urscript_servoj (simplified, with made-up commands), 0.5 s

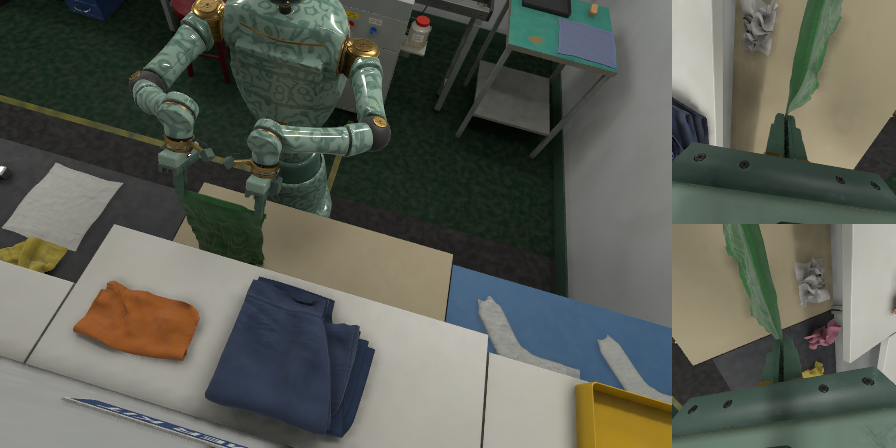R joints 87 17 -56 83 97 -128 6, 618 -101 336, 47 0 -88, 88 1 47, 3. L joints 101 24 -79 84 103 -108 2, 617 116 333, 46 0 -89, -89 0 -46, 3. Torso joints 344. Base. Camera 1037 349 1198, -46 -3 -89, -26 96 10
right: servoj([1.5155, 0.2922, -0.9826, 1.4499, 1.6867, -2.2391, 0.1091])
right: rq_move(249)
left: servoj([1.7582, 0.4234, -1.3732, 1.4663, 1.8039, -1.8906, 0.0435])
left: rq_move(249)
set_torso([0.344])
set_base([0.000, 0.000, 0.0000])

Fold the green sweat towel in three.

right: servoj([1.5548, 0.3695, -1.0820, 1.5860, 1.9794, -2.3433, 0.3292])
right: rq_move(252)
left: servoj([1.7887, 0.4764, -1.4217, 1.5989, 2.0115, -1.9765, 0.1797])
left: rq_move(253)
